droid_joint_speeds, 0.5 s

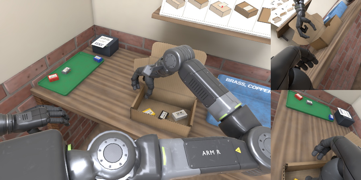R joints 114 108 -88 123 101 -68 0, 352 -421 122, -2 11 -99, 96 29 1, 46, tips 15 16 124, 24 77 125, 6 77 125, -10 39 64, -21 39 59. L joints 36 14 -42 132 54 -70 -19, 327 -100 63, 18 -49 -85, 0 87 -50, 60, tips 15 -10 125, 21 -84 125, 4 -84 125, -13 -85 121, -28 -87 109. Torso joints 180. Base. Camera -127 -188 614, 68 -29 -68, -36 -93 4

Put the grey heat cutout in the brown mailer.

[-0.16, -0.73, -0.01, -0.22, -0.26, 0.22, 0.20, 0.52, 0.000, 0.000, 0.000, 0.000, 0.000, 0.000, 0.000, 0.000, 0.000, 0.000, 0.002, 0.002, 0.000, 0.000, 0.000, 0.00, 0.00, 0.00, 0.00, 0.00, 0.00, 0.00, 0.38, 0.000, 0.000, 0.000, 0.000, 0.000, 0.000, 0.000, 0.000, 0.000, 0.000, 0.000, 0.000, 0.000, 0.000, 0.000, 0.000, 0.000, 0.000, 0.000]
